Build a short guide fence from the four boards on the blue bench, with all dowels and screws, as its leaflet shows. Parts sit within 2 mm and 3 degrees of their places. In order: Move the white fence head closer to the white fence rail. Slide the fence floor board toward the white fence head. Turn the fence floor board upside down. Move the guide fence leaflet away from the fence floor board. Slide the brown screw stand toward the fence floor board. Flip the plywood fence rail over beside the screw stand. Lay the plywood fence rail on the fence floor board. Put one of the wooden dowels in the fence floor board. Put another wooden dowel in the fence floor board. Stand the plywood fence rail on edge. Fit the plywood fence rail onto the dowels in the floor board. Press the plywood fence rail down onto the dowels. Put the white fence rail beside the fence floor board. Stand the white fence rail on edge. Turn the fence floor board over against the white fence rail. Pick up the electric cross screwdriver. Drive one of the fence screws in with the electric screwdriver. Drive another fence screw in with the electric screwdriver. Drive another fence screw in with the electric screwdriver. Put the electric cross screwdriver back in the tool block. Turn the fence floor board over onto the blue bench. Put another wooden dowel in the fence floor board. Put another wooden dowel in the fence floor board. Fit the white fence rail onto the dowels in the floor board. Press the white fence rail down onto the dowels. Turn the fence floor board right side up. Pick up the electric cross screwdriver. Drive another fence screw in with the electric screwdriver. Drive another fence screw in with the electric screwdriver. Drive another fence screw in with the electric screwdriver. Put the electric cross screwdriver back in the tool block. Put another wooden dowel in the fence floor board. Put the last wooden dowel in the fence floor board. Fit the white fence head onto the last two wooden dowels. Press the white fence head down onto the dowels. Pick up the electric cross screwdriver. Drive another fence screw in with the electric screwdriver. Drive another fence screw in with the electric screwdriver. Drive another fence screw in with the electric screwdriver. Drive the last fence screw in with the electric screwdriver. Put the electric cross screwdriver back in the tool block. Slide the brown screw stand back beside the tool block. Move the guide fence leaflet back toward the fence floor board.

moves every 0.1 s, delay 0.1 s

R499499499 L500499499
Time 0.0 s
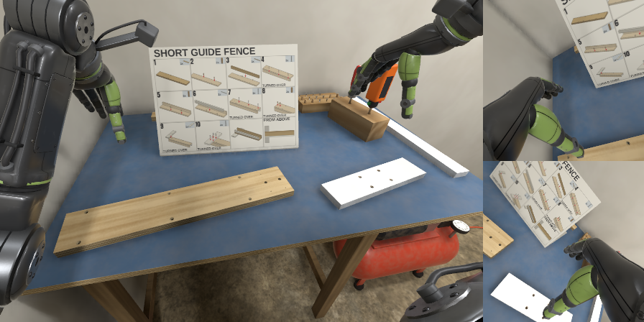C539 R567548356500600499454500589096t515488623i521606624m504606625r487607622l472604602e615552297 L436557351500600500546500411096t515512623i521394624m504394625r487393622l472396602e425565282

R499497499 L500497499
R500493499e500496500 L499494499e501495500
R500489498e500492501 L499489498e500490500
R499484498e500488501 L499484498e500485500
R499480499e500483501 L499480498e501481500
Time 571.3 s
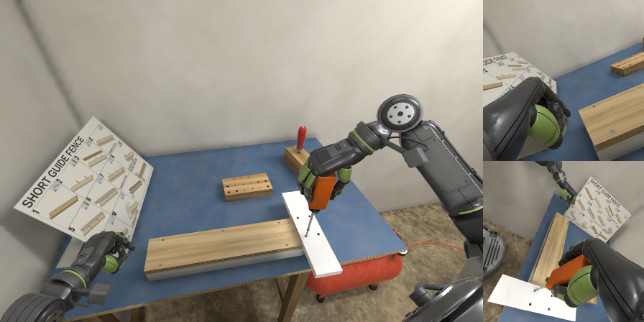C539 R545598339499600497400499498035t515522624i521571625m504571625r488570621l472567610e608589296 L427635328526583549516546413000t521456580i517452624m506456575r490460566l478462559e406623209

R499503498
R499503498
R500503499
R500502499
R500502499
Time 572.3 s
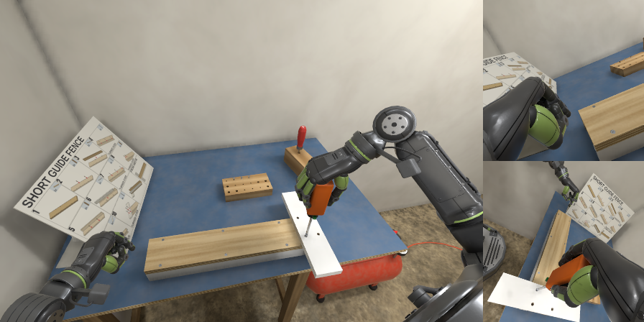C539 R545603339499600496400499498035t515522624i521571625m504571625r488570621l472567610e607593294 L427635328526583549516546413000t521456580i517452624m506456575r490460566l478462559e406623209

R500504499
R500498499
hold
hold
hold
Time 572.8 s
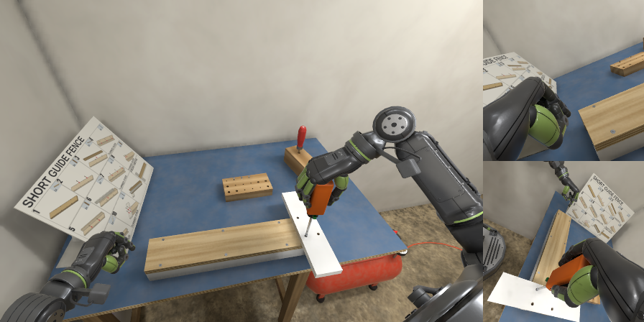C539 R545604339499600497400499498035t515521624i521571625m504571625r488571621l472567610e607593294 L427635328526583549516546413000t521456580i517452624m506456575r490460566l478462559e406623209

Rr500494499
hold
R499499498
R499501498
R499504498
R500507499
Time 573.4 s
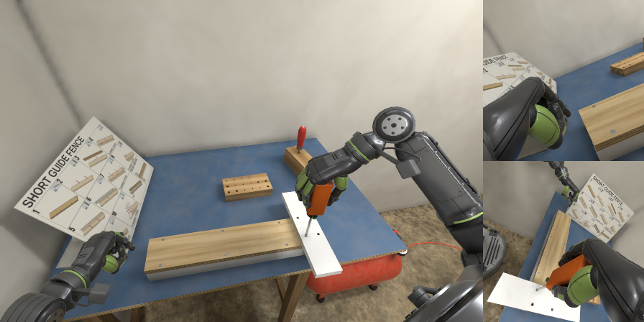C539 R545604339499600497400499498035t514522624i521571625m504572625r487571622l472567610e607593294 L427635328526583549516546413000t521456580i517452624m506456575r490460566l478462559e406623210

R500508499
R500509500
R501510500
R501511500t507548477m501485495r501493498
hold
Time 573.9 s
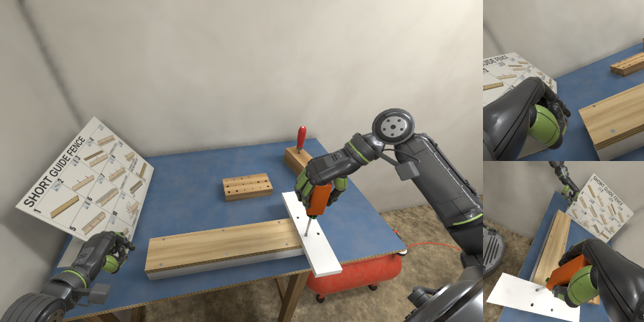C539 R545604339499600498400499498035t514522624i521571625m504572625r487571622l472567610e607594294 L427635328526583549516546413000t521456580i517452624m506456575r490460566l478462559e406623210

R501511500
R501511501
R501511501
R501511501
R501511500
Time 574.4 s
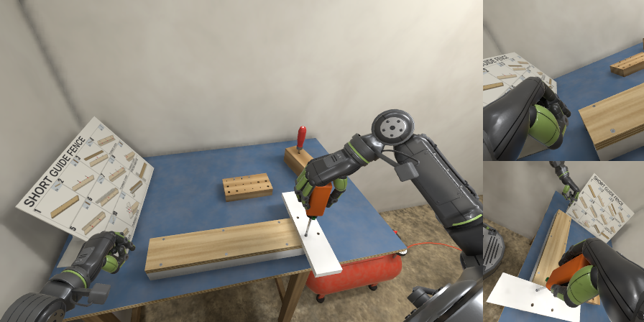C539 R545605339499600498400499498035t516522624i521571625m504572625r487571621l472567610e607594294 L427635328526583549516546413000t521456580i517452624m506456575r490460566l478462559e406623210

R501511500
R501511500
R501511501
R501511501
R501511501
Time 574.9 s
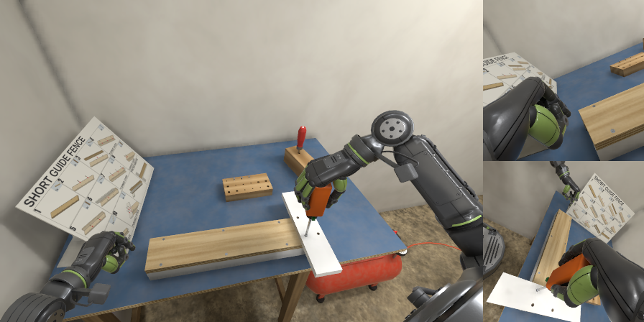C539 R545605339499600498400499497035t516522624i521571625m504572625r487571621l472567610e607594294 L427635328526583549516546413000t521456580i517452624m506456575r490460566l478462559e406623210

R501512500
hold
hold
R501511501
R501511501
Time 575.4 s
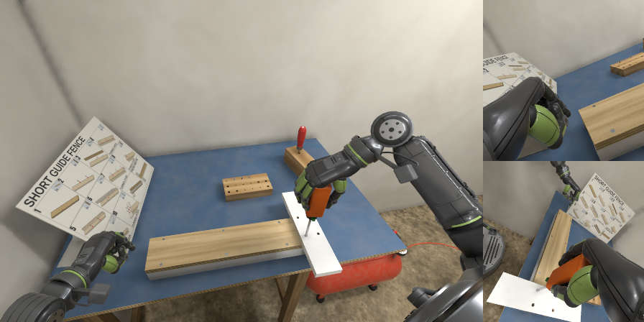C539 R545606339499600498400499497035t516522624i521571625m504572625r487571621l472567610e607594293 L427635328526583549516546413000t521456580i517452624m506456575r490460566l478462559e406623210

R501511501
R501512501
hold
hold
hold
